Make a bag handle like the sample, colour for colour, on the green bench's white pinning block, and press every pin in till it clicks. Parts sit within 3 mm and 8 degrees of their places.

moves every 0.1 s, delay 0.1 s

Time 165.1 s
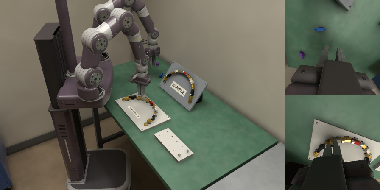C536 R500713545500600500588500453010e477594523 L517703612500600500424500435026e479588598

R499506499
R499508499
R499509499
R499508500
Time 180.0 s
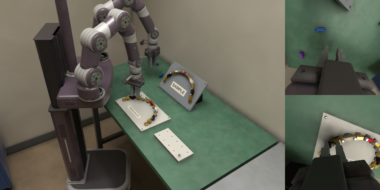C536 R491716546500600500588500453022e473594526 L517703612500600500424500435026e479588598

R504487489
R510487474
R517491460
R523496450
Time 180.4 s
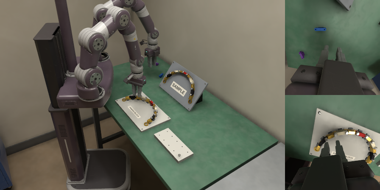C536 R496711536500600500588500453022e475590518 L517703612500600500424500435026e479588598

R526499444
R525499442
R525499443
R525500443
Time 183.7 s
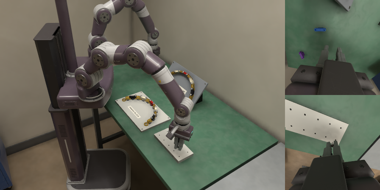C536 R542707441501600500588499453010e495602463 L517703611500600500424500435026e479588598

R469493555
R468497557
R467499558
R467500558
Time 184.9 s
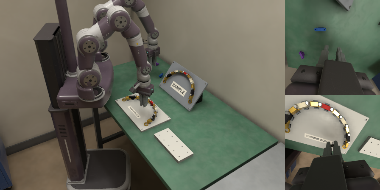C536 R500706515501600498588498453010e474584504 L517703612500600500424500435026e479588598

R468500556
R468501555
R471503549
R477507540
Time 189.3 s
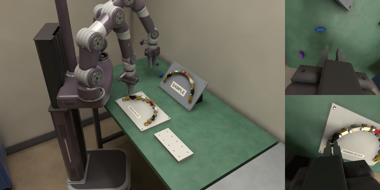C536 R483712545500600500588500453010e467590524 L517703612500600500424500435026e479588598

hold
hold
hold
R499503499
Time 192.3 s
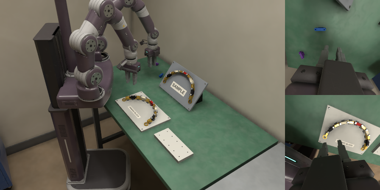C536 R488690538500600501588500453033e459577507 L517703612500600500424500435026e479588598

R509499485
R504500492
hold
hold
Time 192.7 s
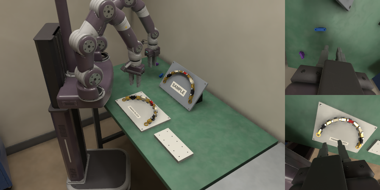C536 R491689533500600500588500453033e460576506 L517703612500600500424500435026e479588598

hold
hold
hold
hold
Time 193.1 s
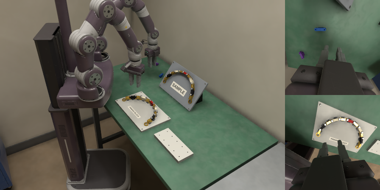C536 R491689533500600500588500453033e460577506 L517703612500600500424500435026e479588598

hold
hold
hold
hold
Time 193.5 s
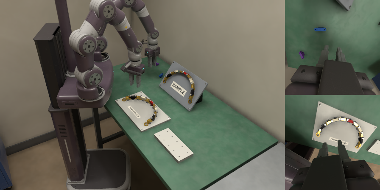C536 R491689533500600500588500453033e460577506 L517703612500600500424500435026e479588598

hold
hold
hold
hold
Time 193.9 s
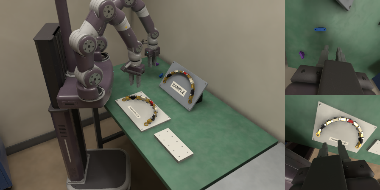C536 R491689533500600500588500453033e460577506 L517703612500600500424500435026e479588598

done
